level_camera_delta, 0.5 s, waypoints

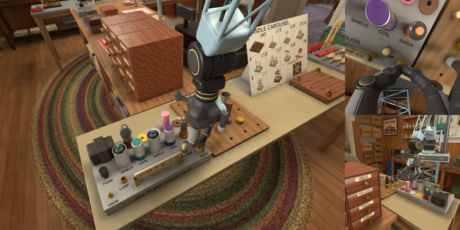R 75 463 380, 0 100 1, 65 0 76, 0, tips 0 -12 176, 30 121 160, 0 7 178, -30 121 160. Camera 560, -2 68 73, 100 3 0

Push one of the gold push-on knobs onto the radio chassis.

R500518500501499499500t500505498i500497502m500491497r500493505
